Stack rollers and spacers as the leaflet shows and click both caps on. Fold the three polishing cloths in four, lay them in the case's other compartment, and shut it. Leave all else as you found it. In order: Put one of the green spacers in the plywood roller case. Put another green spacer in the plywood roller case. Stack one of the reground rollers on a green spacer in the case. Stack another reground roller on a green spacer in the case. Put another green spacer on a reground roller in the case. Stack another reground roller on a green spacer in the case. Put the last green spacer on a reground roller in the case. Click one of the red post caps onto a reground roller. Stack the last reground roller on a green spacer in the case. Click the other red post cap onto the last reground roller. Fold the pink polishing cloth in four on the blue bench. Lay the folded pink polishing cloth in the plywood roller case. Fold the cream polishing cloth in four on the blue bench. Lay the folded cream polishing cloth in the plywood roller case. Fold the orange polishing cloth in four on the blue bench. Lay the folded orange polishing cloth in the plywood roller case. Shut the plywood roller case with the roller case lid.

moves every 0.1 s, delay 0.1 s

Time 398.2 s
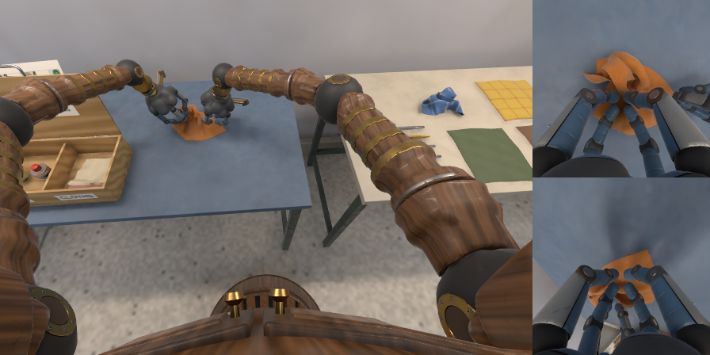C559 R442687438466591525440500420020t500480679i520500679m500520678r481500678e542592354 L407687441528593525567463564019t500520679i520500679m500481679r480500678e371582327

R502507498 L500507499501501501500
R502505498 L500505498
R501502499 L501502498
hold
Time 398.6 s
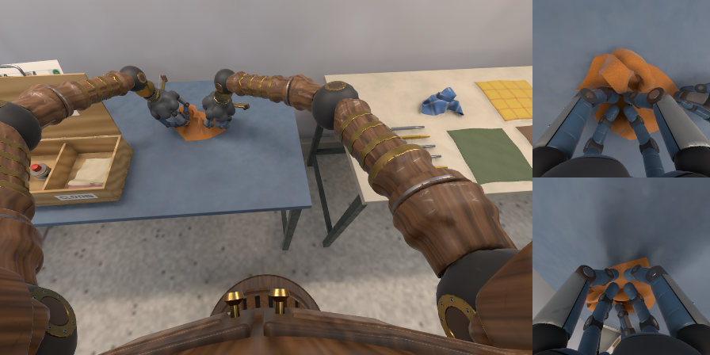C559 R443692438466591525440500420020t500480679i520500679m500520678r481500678e540595353 L407692441527593525568463563019t500520679i520500679m500481679r480500678e372585327

R501498498
hold
hold
hold
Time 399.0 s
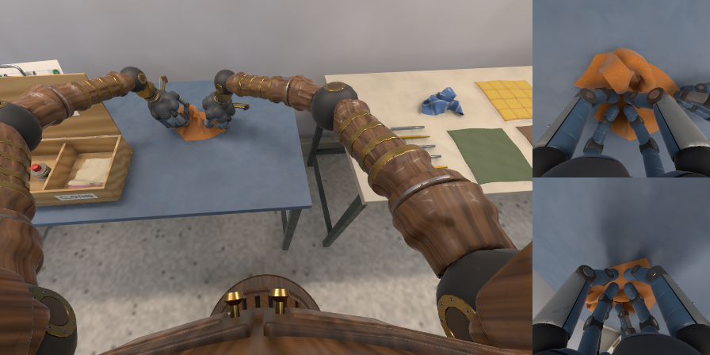C559 R442692438466591525440500420020t500480679i520500679m500520678r481500678e540595353 L407692441527593526568463563019t500520679i520500679m500481679r480500678e372585327

R501499499 L501499499
L501500499
R501500498 L502500499
hold
hold
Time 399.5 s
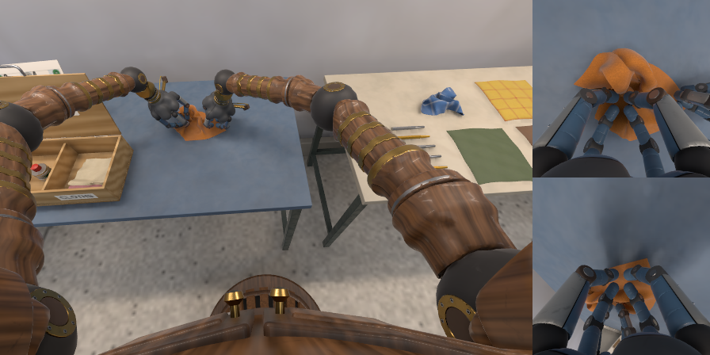C559 R442692438466591525440500420020t500480679i520500679m500520678r481500678e540595352 L407692441527593525568463563019t500520679i520500679m500481679r480500678e372585327

L502499499
R504499498500501500500 L503500498500498500500
R509500497500502500500 L506500497500497500500
R514501496500503500500 L509499496500495500500
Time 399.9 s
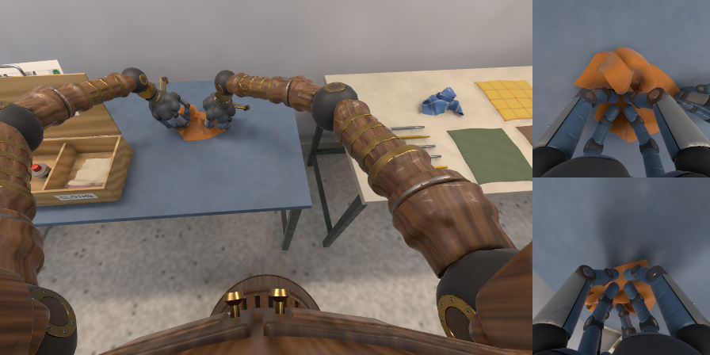C559 R443693438467591525439500421020t500480679i520500679m500520678r481500678e540595353 L407693441527593526567463564019t500520679i520500679m500481678r480500678e372585327

R518501495500504500500 L512499494500494500500
R521502494500505500500 L513499493500492500500
R525504494500506500500i502500502 L515499492500490500500m499499501
R526505493500507500500i504500503 L516499491500490500500m499498501
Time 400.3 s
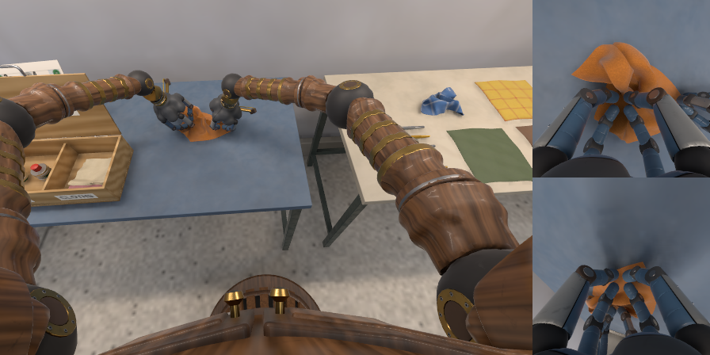C559 R451694437469591528434500425020t500480679i516500677m500520678r481500678e549595354 L412693439524593529559463571019t500520679i520500679m501481678r480500678e371582327

R527505493500506500500i507500504 L517500492500491500500
R527506493500506500500i510499505 L517500491500491500500
R527508492499506500500i512499506 L518500490500491500500
R527509491499506500500i514499507 L519501490500491500500m499497502
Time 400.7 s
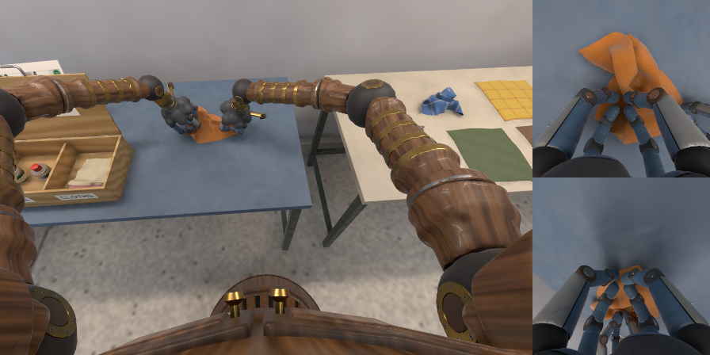C559 R462694434471590532427500432018t500482678i512501675m500520678r481500678e561595355 L419693436519593532548463579018t500520679i520500679m500482678r480500678e371576329

R528510490499506500500i516498508m501500501 L519501490500491500500
R529511490499505499500t500496502i518498508 L519501490500491500500m499496502
R529512489499505499500i521498509 L520501489500492500500
R530513488499505499500t500494503i523498510m503501501 L522501488500493500500m499494502
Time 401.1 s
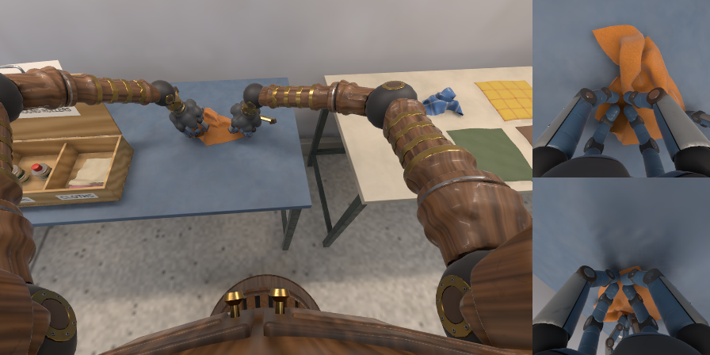C559 R473695431473590534421500438016t500484677i511501674m497519679r481500678e573595354 L426693432515593535537462585017t500520679i520500679m500483678r480500678e374569332

R530514488498505499500i525497510m504501501 L522502488500493500500m499493503
R530515487498504499500t500493504i527497511m505501501 L523502487499492500500
R530515485498504499500t500492504i529497512 L522502486499493501500m499492504
R530516484498504499500t500491504i530497512m506502501 L523503485500494501500
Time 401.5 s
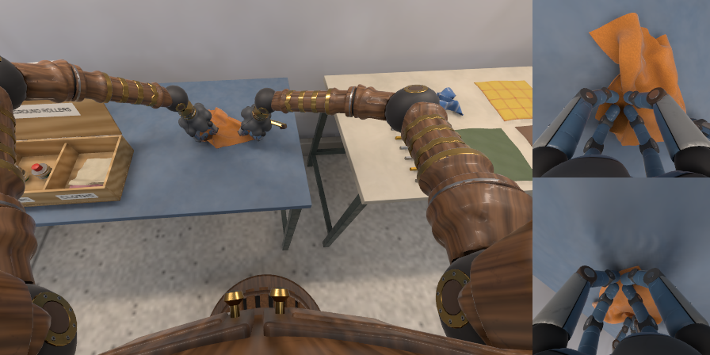C559 R484695427475590536417500444015t500484677i511501674m497519679r481500678e585596352 L435694427511593536527462589017t500520679i520500679m500483677r480500678e378564336

R530517484498504499500t500490504i532497512m506502501 L523504485500493500500m498491505
R529517483498504498500t500490505i534497513m507503501 L523504484499494500500m498490505
R528518483498504498500t500490505i536497513 L524505483499495500500m498488506
R528518482498504499500t500490505i538497513m507503501 L523505483500495500500m497487506
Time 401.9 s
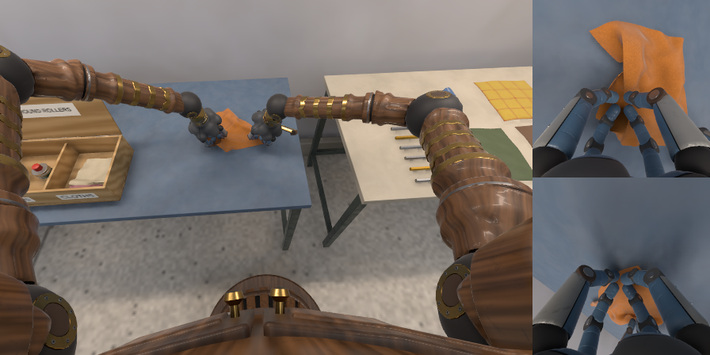C559 R495695421477590538414500448017t500482678i511500675m498519678r481500678e596597348 L445694420507593537518463591015t500520679i520500679m501485676r480501678e382562338

R529518480498503499500t500490505i540497513m507502501 L522506482500495500500m497485507
R527519479498503498500t500489505i541497514m507502501 L522506481500495500500m497483508r500499501
R526519478497503498500i543496514 L522507481499495500500m497482508
R525520477497503499500i544496514 L521508480499496500500m497480509r500498501
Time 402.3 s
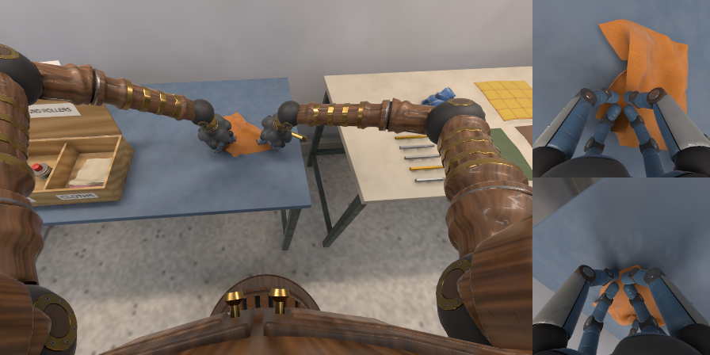C559 R504695414479589540412500452019t500480679i513500675m500520679r481500678e607598343 L454694413505592538511462592013t500520679i520501678m501487676r481501679e384564339

R524520477i546496514 L520508479499496500500m496478509
R522520475497502499500i547496514 L519509477499496500500m496477510
R521520475497503499500i549497514 L518510477500497501500i501498501m496475510r498497501
R520520474i550497514m505503502 L516510476500498501500m496474511r498496501
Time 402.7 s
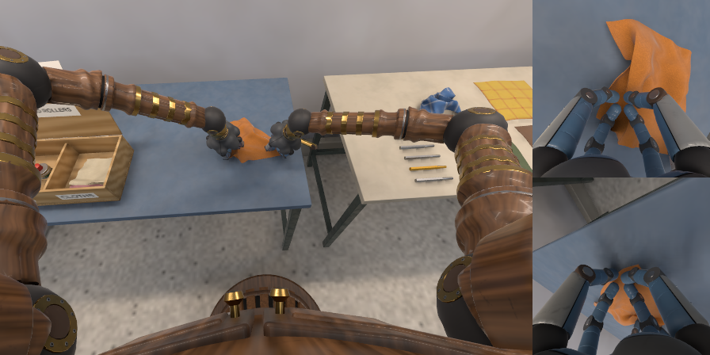C559 R513694406480589540411500455021t500479679i513500675m501520679r481500678e616599338 L462695404503593538505462592013t500520679i519501678m501487675r482502679e386566341

R519520473497502499500i551497514 L515511475499498500500m496472511
R517520472t500493504i552497514 L514512474499498500500i501497501m496470512r497495501
R516520471 L513512473499498500500m496469512
R515521470496502499500t500495503i553499513m504503501 L511512472498498500500i501496501m495467512r497494501
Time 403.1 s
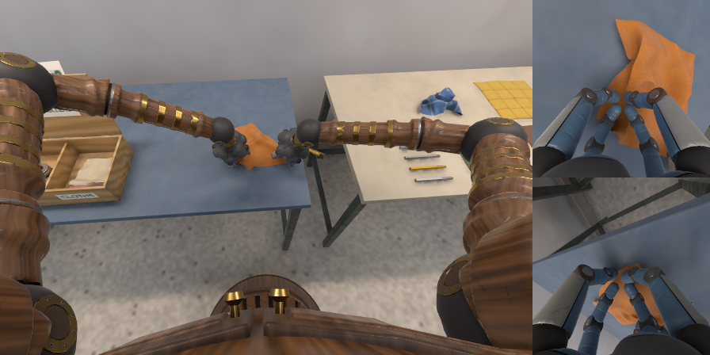C559 R519694396481589541410500457022t500478680i514498676m501520679r481500678e624600331 L468695395501592539503461592012t500520679i519502678m501488675r481502678e386569341

R514521469i553499513 L510513472m495465512
R512521469t500495502i554500513 L509513471499499501500i502495501m496464513r497493501
R511521468497501499500m503502501 L509514470m496462513
R510520468497502500500t500496501i554502513 L508514470498499500500i503494502m497460514
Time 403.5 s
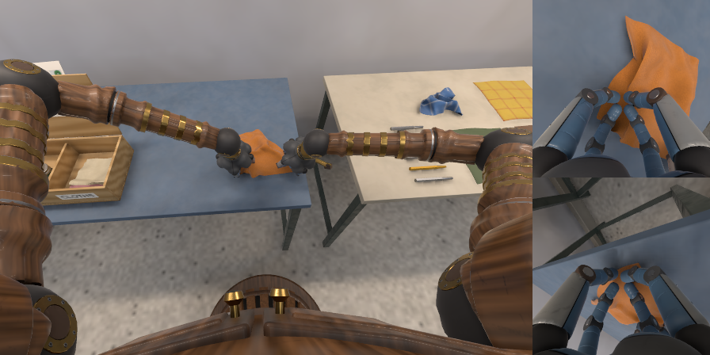C559 R524694385482589541409501458022t500478680i514497675m501520679r481500678e631602325 L472695384500592539501461592012t500520679i518502678m500488675r481501678e386572341

R510520468t500496502i554503514 L507514469498499500500i504494502m497458514r496493502
R509520467t500497502i554504514 L507514469m497457514
R508520467t500497502i554504514m503503502 L506515468i505493502m497455514
R507520467t500497502i554504514 L506515468m497453514r496493503
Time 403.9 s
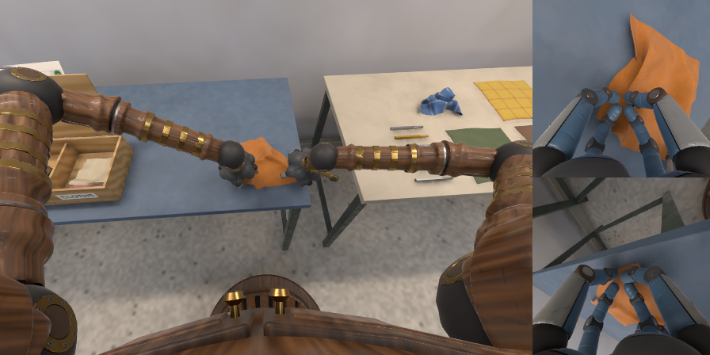C559 R527694373482589541409501459021t500479680i514498675m501519679r481500678e636604318 L475695372500592539500461592012t500520679i518502678m500488675r481501678e386576340

R507519467497501500500t500497502i554505514 L505515468499499500500m497452514r495493503
R506519470 L504515472i505493502m497451514
R505519475t500498501m503503501 L503515476m497450514
R504517480496501500500i554504513 L502514480i505493503m497449514
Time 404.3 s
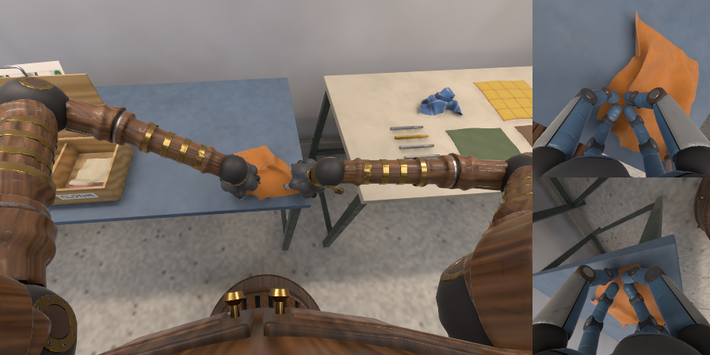C559 R529694361483589541409501459020t500479680i514499675m500519679r481500678e640606312 L477695361500592539499461592013t500520679i519501678m499487675r481501678e386580340

R504516484i554504514 L501513484m498448514r494492503
R503516490 L500513490m498448514
Li504493502m498448513
R501516496 L498514496m498447513r495494502
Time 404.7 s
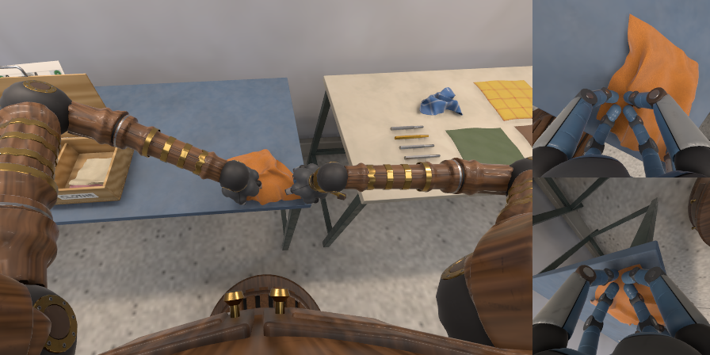C559 R530694357483590540408500460020t500480679i514501675m500520679r481500678e642606309 L478694357500592539499461592015t500520679i520500679m499485676r481499679e386582339

Lr495495502
R501515496t500498501 L498514495
R502512495 L498511494r495496502
R502509494 L498507494i504495501
R502505494 L499504494i504497501m499448512r496498501
R502503495t500500499i553501513 L499503494i503500501r498500501
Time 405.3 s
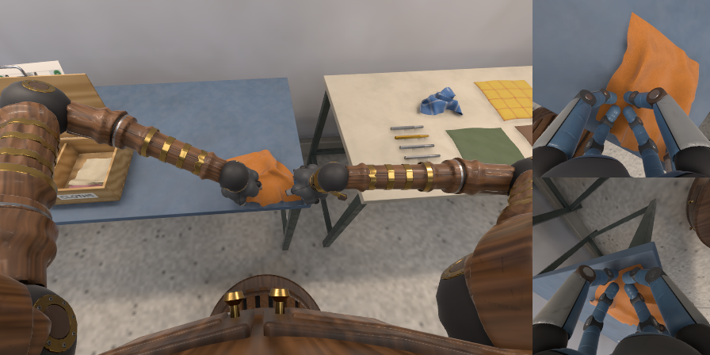C559 R531694355483590539408500460022t500479680i515502676m502521679r481500678e642606309 L478693355500592538499462592018t500520679i521495680m499482677r477496680e386582339

R502505496t500502499m498499499 L498504496i498505499m500453511r503504499
Ri547499510m497498499 L498506498i497505499m501457510r504505498
Ri544499510 Li497504499m502461509r504504498
Ri543498510 Li498502499m502463509
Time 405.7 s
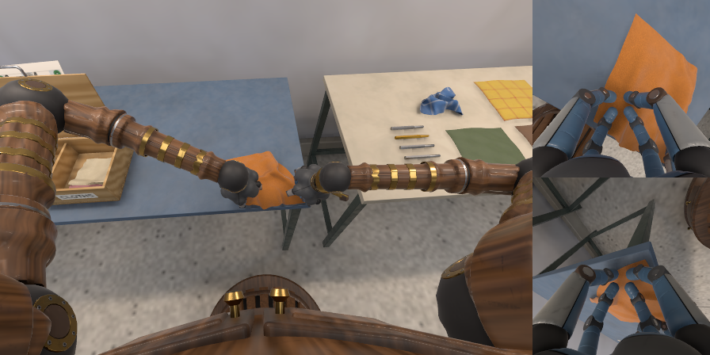C559 R531692354482591539408499460021t500480679i523503679m501521679r481500678e643605308 L478692354500593538499462593026t500520679i522498680m498474680r478498680e385581339

Ri542498510 Lm503465508
Ri541497510 Lm503466509
Ri540497510 Lm503467509
R501508497i539496510 L497507497m504469509
R502508495i538496510 L496506494m504470509
R502508492i537497509 L494506492m504471508e500503499
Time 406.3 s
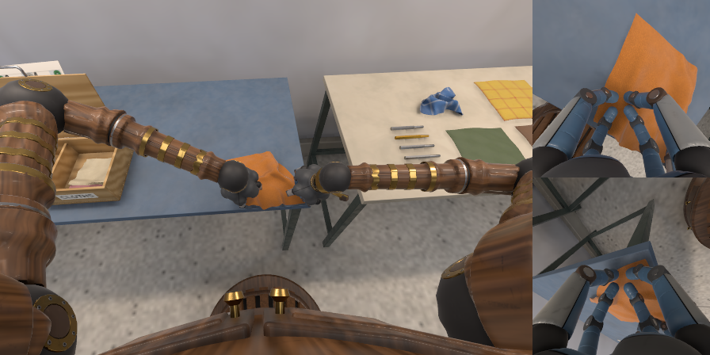C559 R531692353482591538408499460020t500480679i524501680m500520679r481500678e643605308 L478692353500593538498462593026t500520679i520500679m498474681r480500679e385581339

R502507490i536497509 L494506490m504472508e499503499
R502507490i535498509 L493506490m505473508e498504498
R502507490i533499509 L493506490m504475507
R502508490 L493506490m504476507
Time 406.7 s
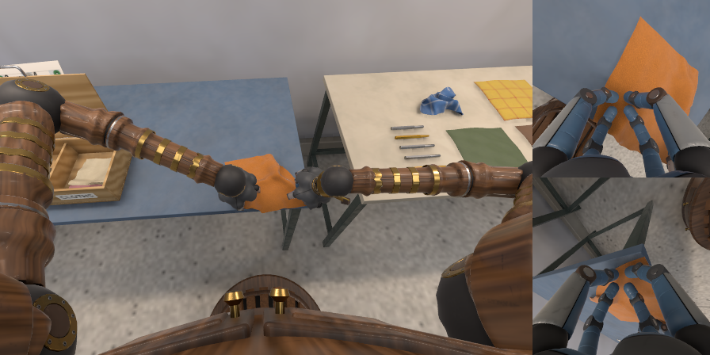C559 R532692350483591539408499460020t500480679i524498680m500520679r481500678e644605306 L476691350500593538498462593025t500520679i520500679m499475681r480500679e384581338

R502508490i531501509 L494506491m504477507
R502507492i531502509 L494506493m504478506
R501507494i530503509 L495506494m504480506
Ri529503509 Lm504480506
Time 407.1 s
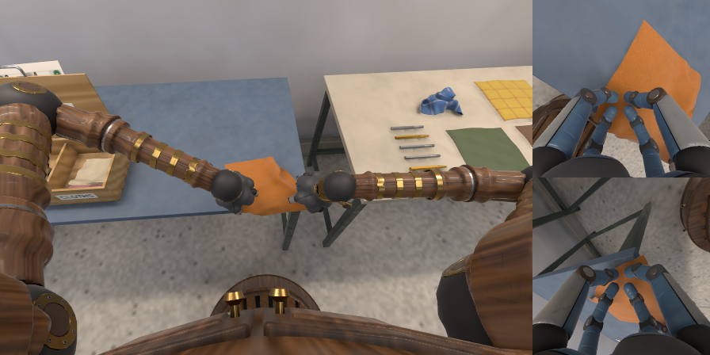C559 R532692347483591539408499460020t500480679i524497680m500520679r481500678e645606304 L474692346500593538499462593025t500520679i520500679m500475681r480500679e382581337

Ri528503509 Lm504481506
R500508498 Lm504482506
Ri528504508 Lm503483506
Ri528504508 Lm503484505
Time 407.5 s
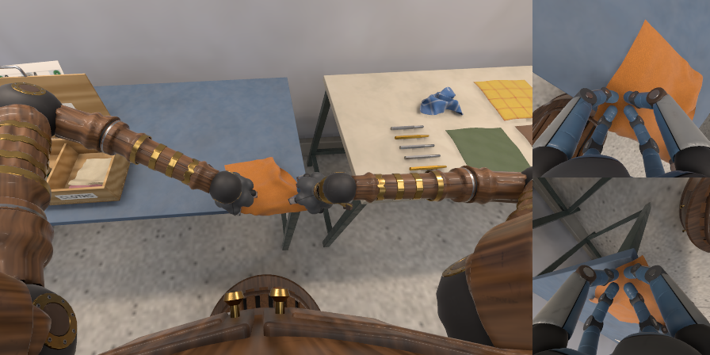C559 R533692346483591539408500460020t500480679i522498680m500520679r481500678e645606304 L474692346500593538499462593024t500520679i520500679m500476681r480500679e382582337

Ri528505508 Lm503484505
R499506499i527505508 L498504499m503485505
R499503499 L498500499m503485505
R499499499i526505508 L498496500m503486505
R499494499i524504507 L498492500m502489504
R499491498t500497500i523503505m500502500r497500501 L498489499t500503500i503500500m501491502r498500500
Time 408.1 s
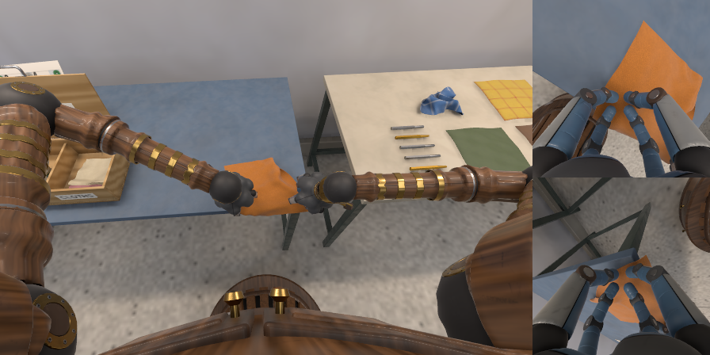C559 R533691346483591538408499460020t500480679i526501682m500520679r481500678e645605304 L474691345500593538499462593029t500520679i520500679m502471683r480500679e382581336

R500490499i516501502m500503500 L499487500m499500499
R500489499t500498500i506499499m500502500 L500486500m498510495e501488502
R499490499t500496500i489497495m500504500r495500500 L499489499t500504500i504500500m498509495r496500500
R499492499i482497494 L499493499m498507496r496500500
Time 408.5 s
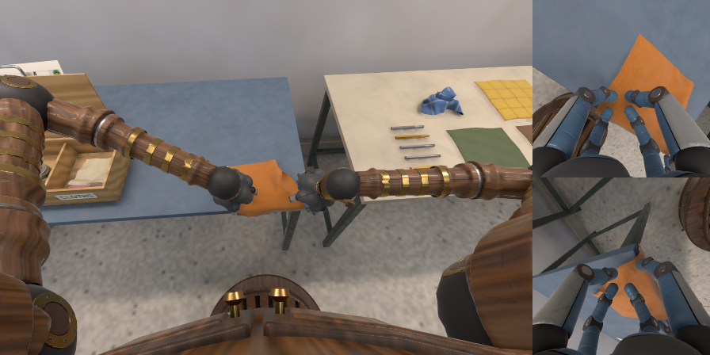C559 R533686345483591538408499460025t500478679i546504686m500522679r478500679e646603304 L474685345500593538499462593036t500522679i523500679m502467683r478500679e381577336

Ri483498494m500503500 L500497499
hold
Ri495499498
L499500499
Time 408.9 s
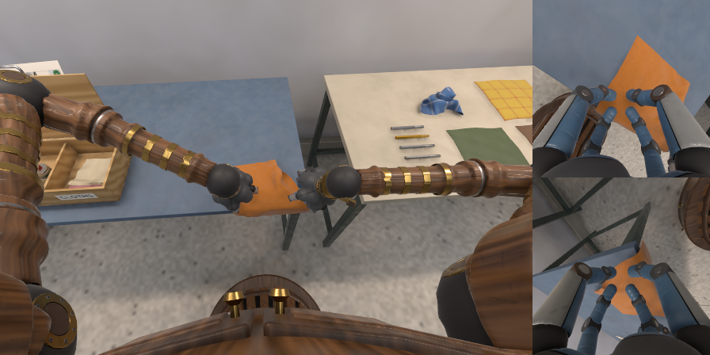C559 R533684345483591538408499460031t500474679i528501680m500525679r474500679e646602305 L474683345500593538499462593032t500526679i526500679m500474679r474500679e381575337

hold
hold
R499500500 L499501499
R498501500 L498501499
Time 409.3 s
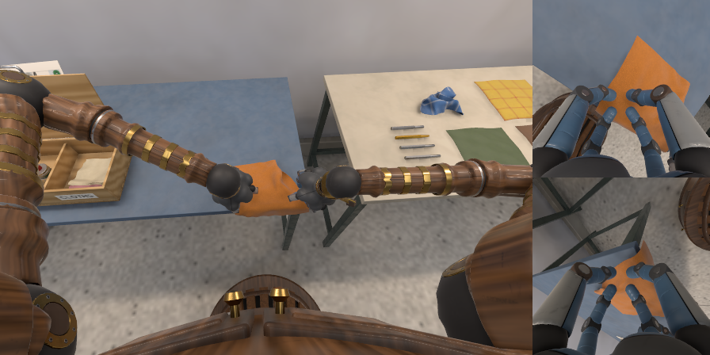C559 R533684345483591538408499460032t500474679i526500679m500525679r474500679e646602305 L474683345500593538499462593032t500526679i526500679m500474679r474500679e381575337

R498501499 L498501499
hold
hold
hold
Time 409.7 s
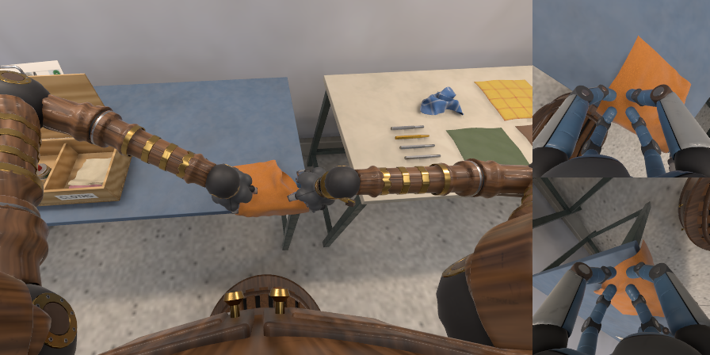C559 R532685345483591538408499460032t500474679i526500679m500526679r474500679e646602305 L473684345500593538499462593032t500526679i526500679m500474679r474500679e381576336

B495500500
B483500500
L500499498500500500500 B468500500
B455500500
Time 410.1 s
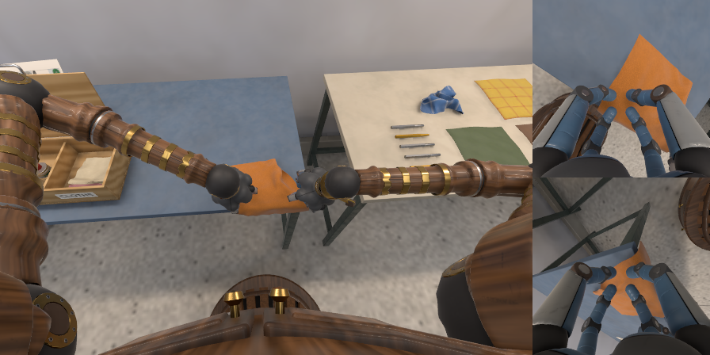C559 R532685344483591538408499460032t500474679i526500679m500526679r474500679e646602303 L473684344500593537499463593032t500526679i526500679m500474679r474500679e381575334

B448500499
B449500499
B457500500
B469500500
